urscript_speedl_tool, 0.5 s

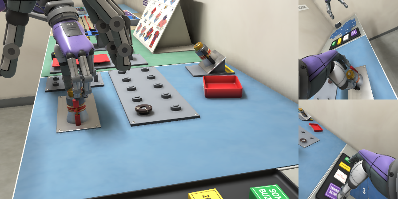R -95 92 381, 0 100 0, 97 0 22, 96, tips 15 -12 123, 21 106 124, 4 106 125, -13 107 122. L -166 234 724, 0 100 0, -54 0 84, 48, tips 18 -16 125, 24 -80 125, 6 -79 125, -10 -40 65. Base. Camera 302, -1 34 94, 100 4 0

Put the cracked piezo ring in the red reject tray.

speedl(in_tool([0.000, 0.000, 0.000, 0.00, 0.00, 0.00]), a=5) # right
rq_move(0) # right
set_thumb([0.000, 0.000, 0.000]) # right
set_index([0.000, 0.000, 0.000]) # right
set_middle([0.000, 0.000, 0.000]) # right
set_ring([0.000, 0.000, 0.000]) # right
speedl(in_tool([-0.005, -0.002, -0.040, 0.00, 0.00, -0.04]), a=5) # left
rq_move(129) # left
set_thumb([0.000, 0.000, 0.000]) # left
set_index([0.000, 0.002, 0.000]) # left
set_middle([0.000, 0.000, 0.000]) # left
set_ring([0.000, 0.000, 0.000]) # left
set_base([0.000, 0.000, 0.000])
